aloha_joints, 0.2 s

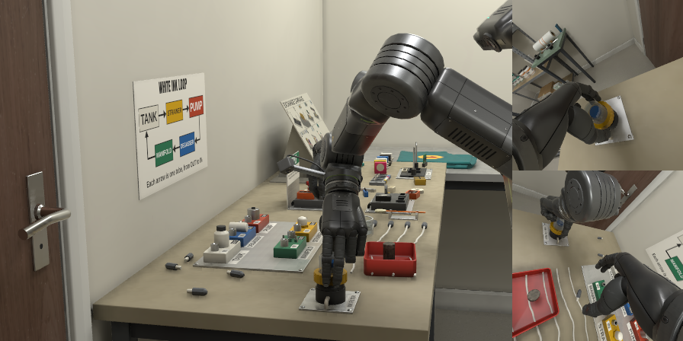R joints 140 59 -108 125 -81 58 -153, 436 -154 153, 0 0 -100, 76 65 0, 80, tips 15 -1 125, 24 94 125, 6 94 126, -10 40 66, -22 39 60. L joints 136 4 -125 99 115 -95 172, 449 85 55, 7 1 -100, 7 -100 -1, 61, tips 15 -9 125, 24 -84 125, 6 -85 125, -10 -40 66, -22 -39 60. Torso joints 168. Base. Camera 427 1301 445, 12 -98 -17, -99 -12 -2
[2.368, 0.066, -2.175, 1.733, 2.010, -1.655, 3.007, 0.63, 0.015, -0.009, 0.125, 0.024, -0.084, 0.125, 0.006, -0.085, 0.125, -0.010, -0.040, 0.066, -0.022, -0.039, 0.060, 2.436, 1.028, -1.884, 2.179, -1.417, 1.018, -2.670, 0.83, 0.015, -0.001, 0.125, 0.024, 0.094, 0.125, 0.006, 0.094, 0.126, -0.010, 0.040, 0.066, -0.022, 0.039, 0.060, 0.168, 0.000, 0.000, 0.000]

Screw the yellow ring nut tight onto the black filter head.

[2.377, 0.050, -2.198, 1.711, 2.045, -1.646, 3.007, 0.63, 0.015, -0.009, 0.125, 0.024, -0.084, 0.125, 0.006, -0.084, 0.125, -0.010, -0.040, 0.066, -0.021, -0.039, 0.060, 2.433, 1.027, -1.886, 2.179, -1.419, 1.016, -2.669, 0.83, 0.015, -0.001, 0.125, 0.024, 0.094, 0.125, 0.006, 0.094, 0.126, -0.010, 0.040, 0.066, -0.021, 0.039, 0.060, 0.169, 0.000, 0.000, 0.000]
